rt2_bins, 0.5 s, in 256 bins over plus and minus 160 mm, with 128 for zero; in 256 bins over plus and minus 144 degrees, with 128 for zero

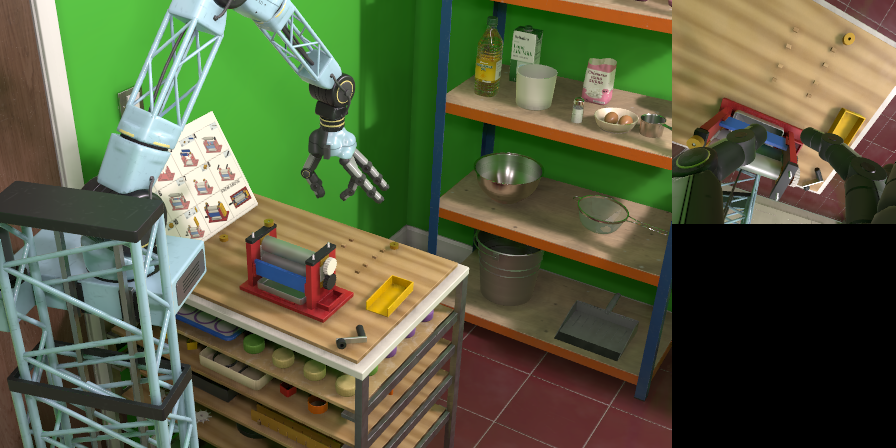R 613 -273 245, 1 0 -100, 5 -100 0, 37, tips 0 -31 176, 30 125 157, 0 29 178, -30 123 159. Base. Camera -1330 -820 1347, 83 23 -51, 27 -96 0

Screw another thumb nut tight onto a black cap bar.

0 165 84 111 128 128 164 193 128 128 128 128 128 128 128 128 128 128 128 128 128 128 128
